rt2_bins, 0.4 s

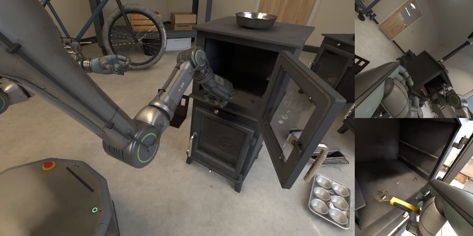R 710 -323 507, 28 15 -95, 48 -88 0, 5, tips 21 38 128, 22 68 131, 8 53 75, -12 51 66, -26 50 61. L 580 72 602, 0 -100 0, -100 0 1, 19, tips 20 -30 128, 20 -82 130, 7 -51 88, -12 -48 78, -26 -47 71. Camera 55 -580 921, 66 46 -59, 59 -81 3

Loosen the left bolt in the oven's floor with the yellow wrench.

0 127 130 127 128 128 128 255 128 128 128 128 128 128 128 128 128 128 128 128 128 128 128 128 128 128 128 128 128 211 128 128 128 128 128 128 128 128 128 128 128 128 128 128 128
